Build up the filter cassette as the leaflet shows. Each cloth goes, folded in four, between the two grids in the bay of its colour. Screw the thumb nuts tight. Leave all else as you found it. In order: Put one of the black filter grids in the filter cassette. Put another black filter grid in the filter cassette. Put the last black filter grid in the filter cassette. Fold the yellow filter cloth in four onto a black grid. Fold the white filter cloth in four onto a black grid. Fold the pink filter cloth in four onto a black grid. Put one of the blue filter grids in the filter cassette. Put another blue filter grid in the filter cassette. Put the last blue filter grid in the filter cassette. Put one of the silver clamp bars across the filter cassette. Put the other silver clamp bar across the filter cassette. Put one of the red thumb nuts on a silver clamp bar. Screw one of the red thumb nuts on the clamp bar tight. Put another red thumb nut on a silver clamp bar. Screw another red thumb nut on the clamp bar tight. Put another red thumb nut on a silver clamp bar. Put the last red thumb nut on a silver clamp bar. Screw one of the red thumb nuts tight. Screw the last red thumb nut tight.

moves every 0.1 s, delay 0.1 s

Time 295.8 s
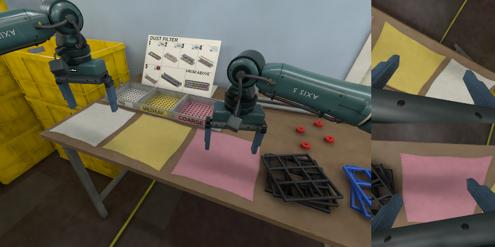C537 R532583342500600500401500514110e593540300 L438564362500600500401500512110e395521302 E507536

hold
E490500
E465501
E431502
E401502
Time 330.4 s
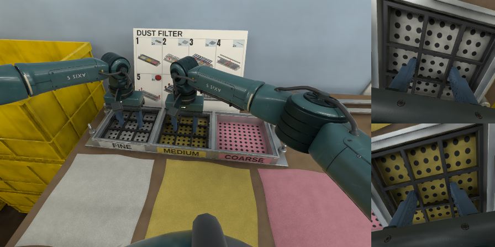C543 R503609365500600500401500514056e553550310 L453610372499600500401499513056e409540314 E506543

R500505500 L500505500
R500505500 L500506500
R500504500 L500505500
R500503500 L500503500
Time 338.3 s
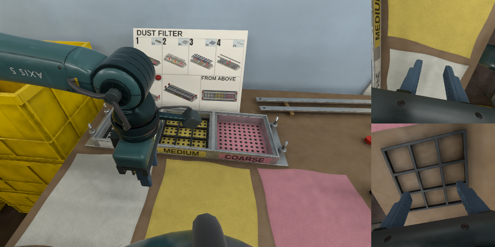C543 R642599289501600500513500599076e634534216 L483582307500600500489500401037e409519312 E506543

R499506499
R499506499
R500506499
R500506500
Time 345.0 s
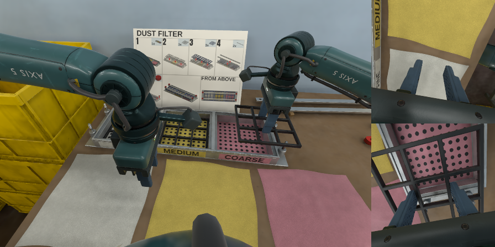C543 R558590354500600500514500599056e604545296 L483582307500600500489500401037e409519312 E506543

R480516513
R484521510
R488521507
R492516504
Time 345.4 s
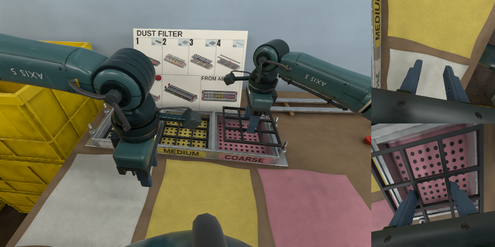C543 R551597358500600500514500599056e597548300 L483582307500600500489500401037e409519312 E506543

R495510502
hold
hold
R500499501
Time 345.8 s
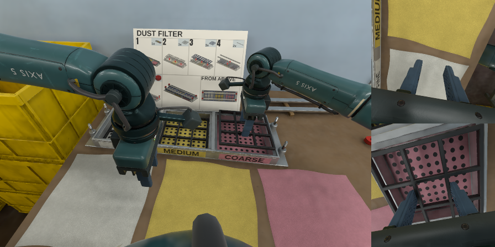C543 R550600359500600500514500599056e596549300 L483582307500600500489500401037e409519312 E506543

hold
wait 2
R500501499
R500502499
R500504499500499499500
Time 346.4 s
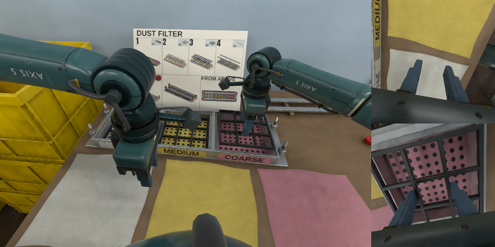C543 R550600359500600500514500599056e596549300 L483582307500600500489500401037e409519312 E506543

R499505499
R499506499
R500506500
R500506500
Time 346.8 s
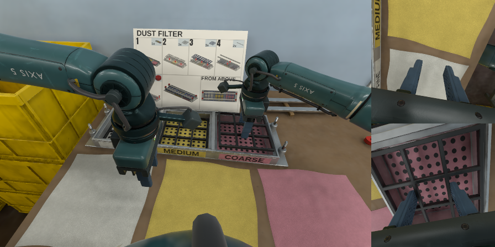C543 R550602359501600500513500599056e596550300 L483582307500600500489500401037e409519312 E506543

R500506500
R500506500
R500506500
R500506499
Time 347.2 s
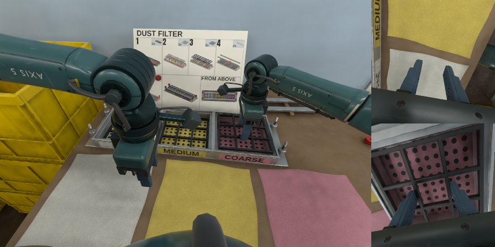C543 R550605359501600500513500599056e596551300 L483582307500600500489500401037e409519312 E506543

R500505500
R500505500
R500505500
R500506500
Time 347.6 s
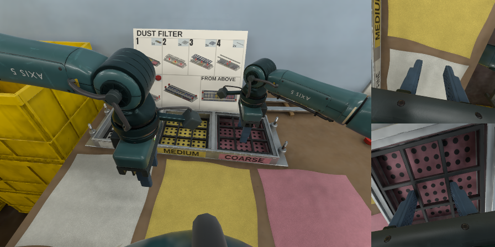C543 R550607359501600500513500599056e595552300 L483582307500600500489500401037e409519312 E506543

R500506500
R500506500
R500506500
R500505500
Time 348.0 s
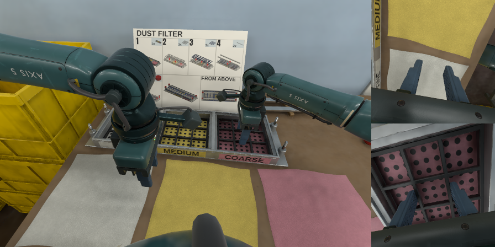C543 R550610359501600500513500599056e595554300 L483582307500600500489500401037e409519312 E506543

R500504500
R500503500
R500502500
hold
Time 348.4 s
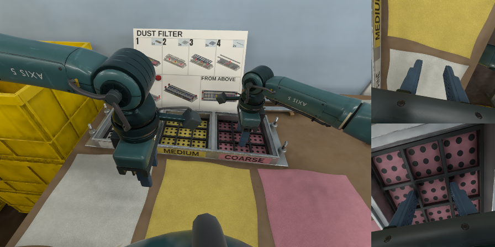C543 R550612359501600500513500599056e595554300 L483582307500600500489500401037e409519312 E506543

hold
R500501500501500499517
hold
hold
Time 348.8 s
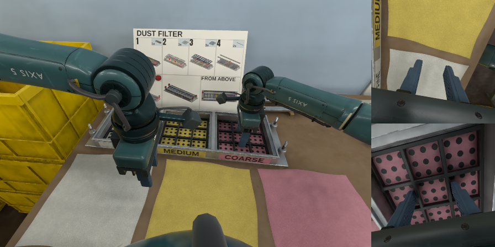C543 R550612359501600501513499599070e595554300 L483582307500600500489500401037e409519312 E506543

hold
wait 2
R500496500 L501501500
R500491500 L502502500
R501482500 L503504501500501500500
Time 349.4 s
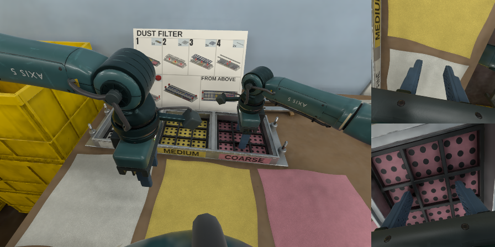C543 R550611359501600501513499599073e595553300 L484583307500600500489500401037e409519312 E506543

R500474501 L504507501500502500503
R500471500 L504510501500503500500
R500474499499500500492 L504511501500504500500
R500482492 L502512501
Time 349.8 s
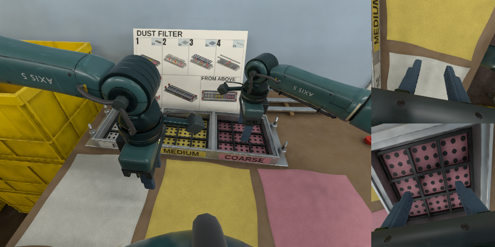C543 R550601359501600501513499599073e596549300 L485586307500600500486500401040e411521313 E506543

R498489483500500500489 L501513500
R497494471500501501500 L500514499
R497495461500501501493 L500514500
R497496454 L500514500e501503501
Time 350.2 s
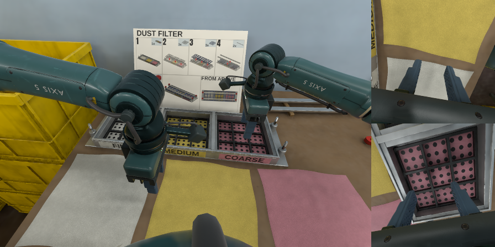C543 R549596350500600501514499599055e603548296 L486591307500600500484500401040e412525314 E506543

R496496451499501500493e522498484 L500514500
R496497451 L501513500
R495499454 L501513500
R496503458 L500514500
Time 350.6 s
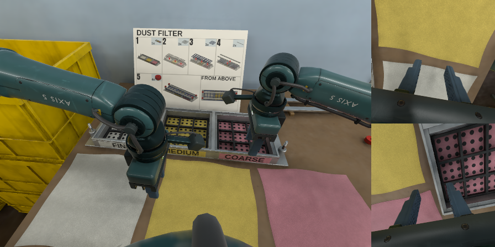C543 R547594330501600501515499599045e611548290 L486597307500600500484500401040e413526315 E506543

R496505462499501500497 L500514500
R496510464 L500514500
R496516465 L500514500
R496520466 L500513500
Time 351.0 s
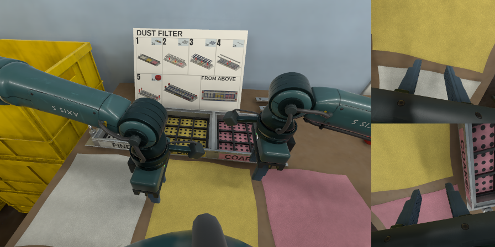C543 R545597314501600500516499599042e614550286 L486603307500600500484500401040e413530316 E506543

R496521468 L500512501
R497520472500500501500 L500511500
R497517478 L500509500
R498512485 L501506500
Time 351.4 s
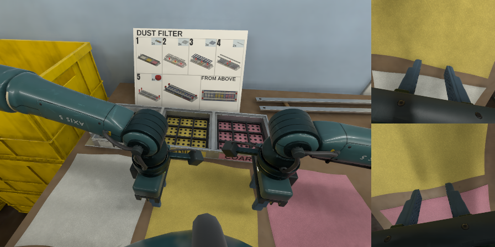C543 R544605303500600501516499599042e616554283 L486608307500600500484500401040e414532316 E506543

R499508492 L500504500
R500504496 L500502500
hold
hold
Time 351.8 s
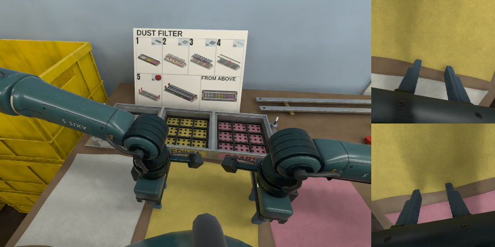C543 R543609298500600501516499599042e616556282 L486609307500600500484500401040e414533317 E506543

hold
R500501501 L500501500
R499503501 L501503500
R499505500 L501505500
R499505500 L501505501
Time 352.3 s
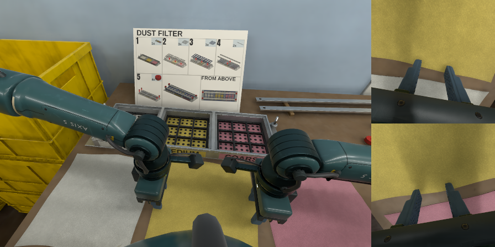C543 R543610298500600500516500599042e616557282 L486611307500600500484500401040e415534317 E506543

R500505500 L501505501
R500506501 L501506500
R499506501 L501506500
R499504500
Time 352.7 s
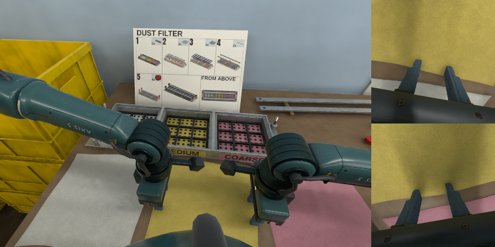C543 R543612298500600500516500599042e616558282 L486613308500600500484500401040e415535317 E506543

L500502501
hold
L500500500
hold
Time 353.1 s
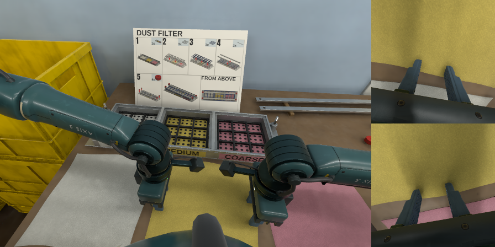C543 R543613298500600500516500599042e616558282 L486613308500600500484500401040e415536317 E506543

L500500500
R500502500 L500502500
R500503500 L500503500
R500503500 L500503500
R500503500500500500497 L500502500
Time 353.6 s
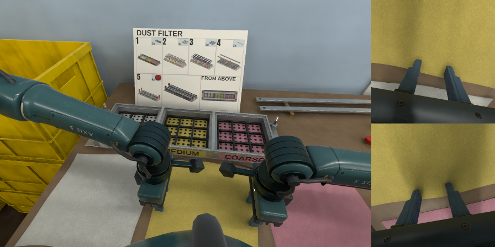C543 R543614298500600500516500599042e616559282 L486614308500600500484500401040e416536317 E506543

R500503500500500500508 L500503500
hold
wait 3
R500503500500500500495 L500502500500500499495
hold
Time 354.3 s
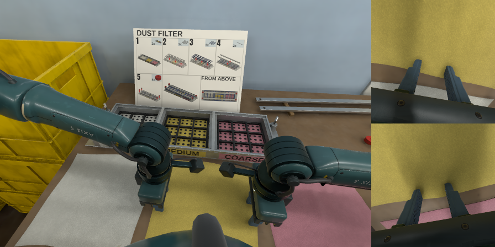C543 R543614299500600501516499599040e616559282 L486614308500600500484500401040e415536318 E506543

hold
L500503500
R500502500500500500495 L500503500500500500495
hold
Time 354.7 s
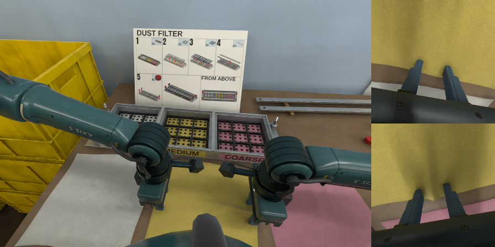C543 R543614299500600501516499599035e616559282 L486614308501600501484501401035e415536317 E506543

R500503500 L500502500
hold
R500503500500500500495 L500502500500500500495
hold
R500502500 L500503501
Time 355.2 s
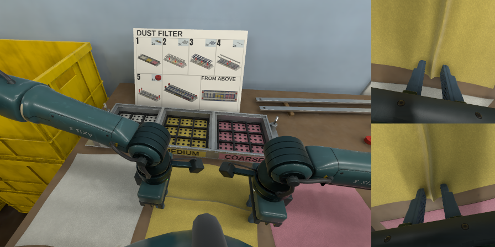C543 R543614299500600501516499599026e616559282 L486614308501600501484501401026e415536317 E506543

hold
R500503500500500500496 L500503500500500500496
L500502500
hold
L500503500
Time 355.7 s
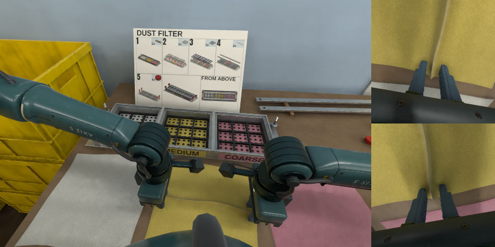C543 R543614298500600501516499599022e616559282 L487614308501600501484501401022e415536318 E506543

R500503500499500500495 L500503500500500500495
hold
R500502501500500500500
hold
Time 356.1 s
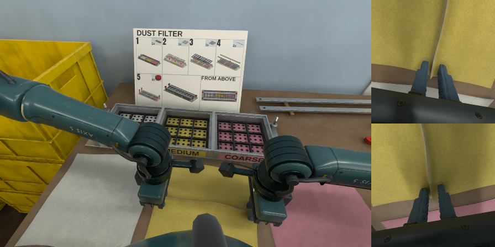C543 R543614299500600500516500599017e615559282 L487614308501600501484501401017e415536318 E506543

R500503500500500500495 L500502500500500500495
hold
hold
L500503500
R500503500500500500496 L500503500500500500497
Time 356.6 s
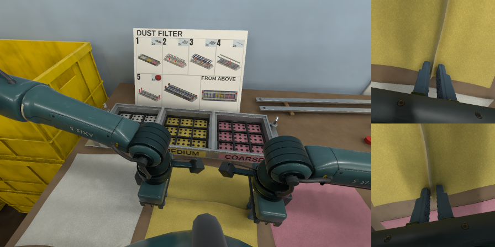C543 R543614299500600500515500599012e615559282 L487614308501600501484501401013e416536318 E506543

L500503500500500500505
hold
hold
R500502500499500500497 L499502501499500500505
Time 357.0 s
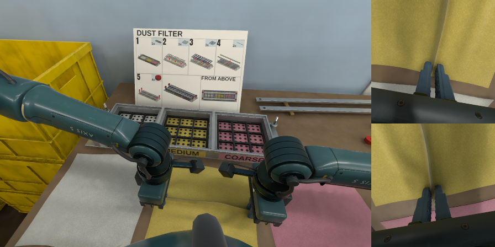C543 R543614299500600501515499599008e615559282 L487614308500600501484501401008e416536318 E506543

hold
R500503500500500500504 L500503500500500500490
hold
R501503500500500500495
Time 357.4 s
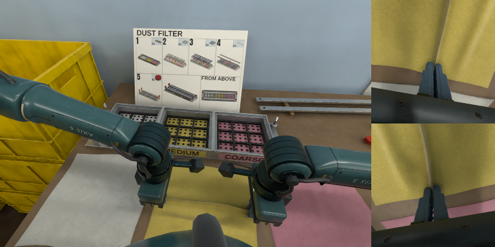C543 R543614299500600500515500599003e615559282 L487614308500600501484501401002e416536318 E506543

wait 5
L500502499
hold
hold
hold
R500501500 L500501500
R500499500 L499499500
R500496500500501500500 L499495500
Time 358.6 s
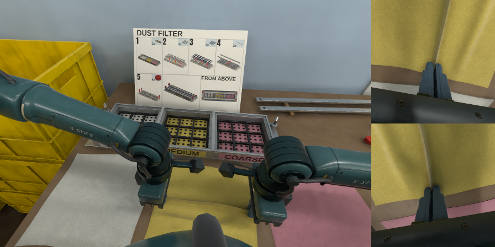C543 R543613298500600500515500599002e615559282 L487614308500600501484501401002e415536317 E506543

R500491500 L500491499499500500500
R501487500 L500487500
R501484500 L500485500
R500483500 L500483500
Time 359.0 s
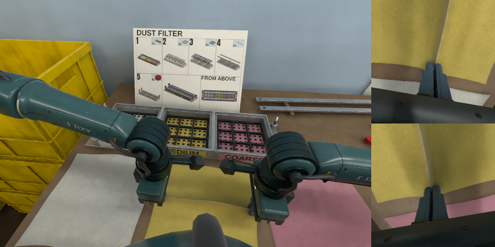C543 R543609298500600500516500599002e616556282 L486610308501600500484500401002e414534317 E506543

R500483500 L499483500
R500483500 L499483499
R500483499 L499483498500500501500
R500483498 L500483498
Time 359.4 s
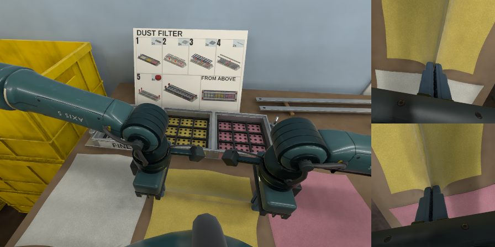C543 R543602298500600500516500599002e616553283 L486603307501600500484500401002e413530316 E506543

R500483497 L500483498
R500483497 L499483497
R500483496 L499484496
R500483496 L499484496
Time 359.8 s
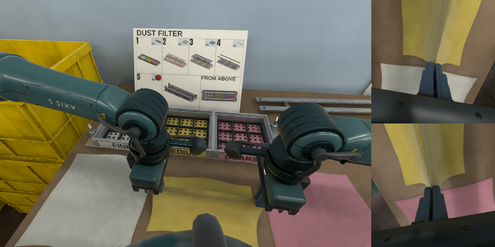C543 R543595297500600500516500599002e616550285 L486595306500600500484500401002e413526315 E506543

R500483496 L499483496e499488497
R500484495 L499483495e499487497
R499484495 L499484495
R499486495 L499487496
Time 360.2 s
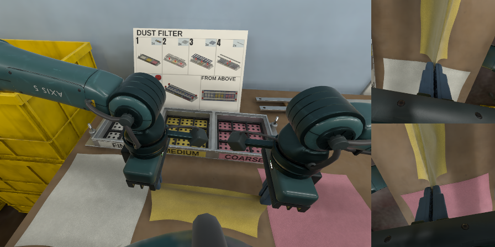C543 R542588295500600500516500599002e615546286 L486588304500600500484500401002e412521314 E506543

R500489496 L499490496
R501493497 L500493497
R500496498 L500495498
R500498500
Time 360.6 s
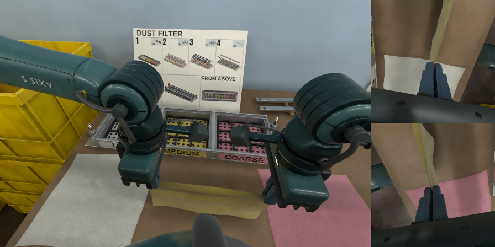C543 R542583294500600500516500599002e615544286 L486584303500600500484500401002e412520314 E506543

hold
hold
hold
hold
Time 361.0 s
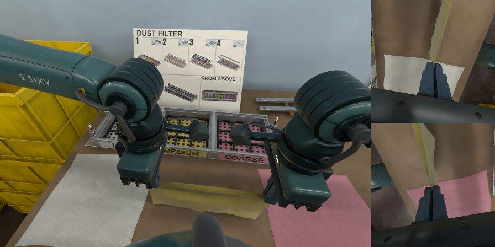C543 R542583294500600500516500599002e615544286 L486584303500600499484500401002e412520314 E506543

hold
hold
hold
hold
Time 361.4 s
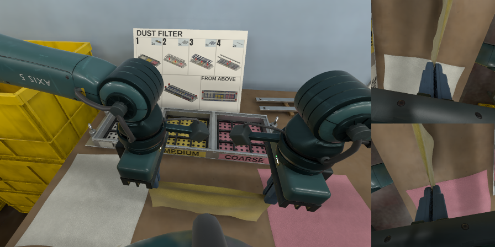C543 R542583294500600500516500599002e615544286 L486584303500600499484500401002e412520314 E506543

hold
hold
hold
hold
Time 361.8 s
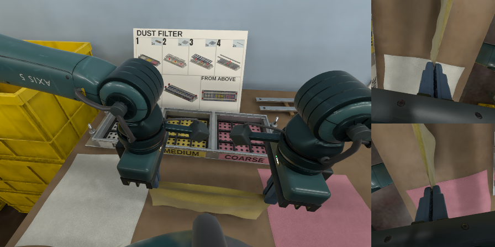C543 R542583294500600500516500599002e615544286 L486584303500600499484499401002e412520314 E506543

hold
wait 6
R500501500499500500500 L500501501
R500503502 L500503502499500500500
R501506504498500500500 L500506503498499501500
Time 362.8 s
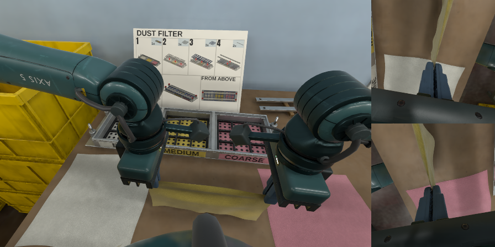C543 R542584294500600499516501599002e615545286 L486584303500600499484499401002e412520314 E506543

R501508506498500500500 L500509504498499501500
R501510509497499500500 L501510507498499500500
R501510511496499500500 L501510510497499500500
R502510513496499500500 L501510513496499501500
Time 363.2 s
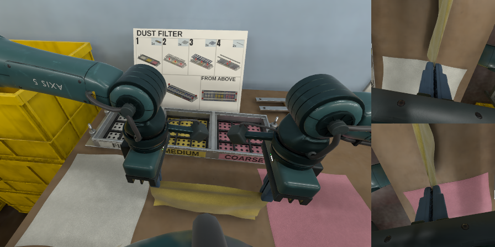C543 R542587297500600495515505599002e615547286 L486588306499600495486495401002e412523315 E506543

R502509515496499501500 L502509514495499501500
R502509516496499501500 L502509515495499501500
R502509515496500500500 L501509515496500500500
R501510515496500500500 L501510514496500500500
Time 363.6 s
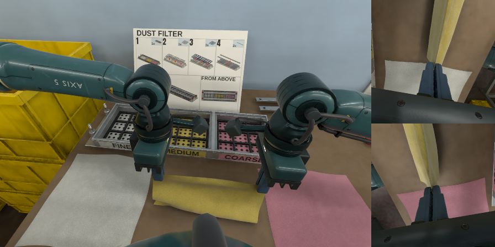C543 R543591304499599489514511598002e614549286 L487592312498599488487488402002e414527316 E506543

R501510514496500501500 L501510514496500500500
R502511514496500501500 L502511513496500501500
R502511513496500500500 L502511513497500501500
R501512513497500500500 L501511513497500501500
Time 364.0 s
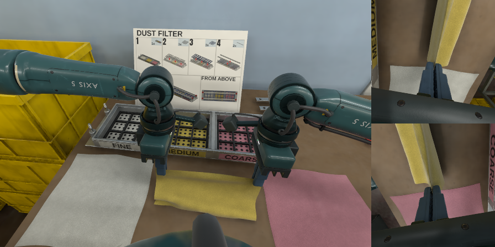C543 R544596310498598482514518597002e612552288 L488597318497598483487483402002e416530317 E506543

R501512513497500500500 L501511513496500500500
R501512513496500501500 L502511512496500500500
R502512513496500501500 L502512512496500500500
R501512513496500501500 L501512513496500500500
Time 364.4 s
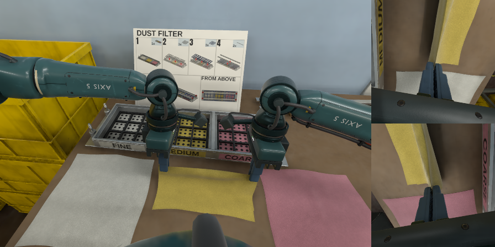C543 R545601315497597477514523596002e610554289 L488602323497597477487477404002e418534318 E506543

R501512513496500500500 L501512513496500501500
R501512512496500500500 L502511512496500501500
R501513512496500501500 L502512512496500501500
R501513512496500501500 L501512512496500500500
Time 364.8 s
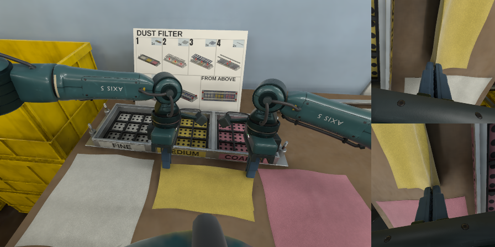C543 R545606320496596471513529595002e607556291 L489607328496596471487471405002e422538320 E506543

R501512512496500500500 L501512511497500500500
R501510510497500500500 L501510510497500500500
R501508508498500500500 L501508508
R501506505 L501505505498500500500
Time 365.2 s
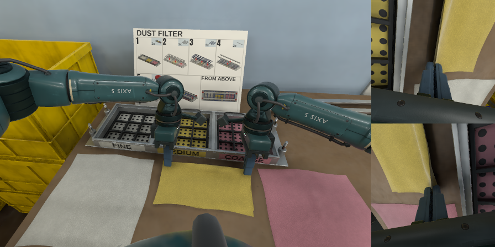C543 R545610325496594466513534593002e603558293 L489611333496594467487467407002e425541320 E506543

R501504503499500500500 L500503503
hold
hold
hold
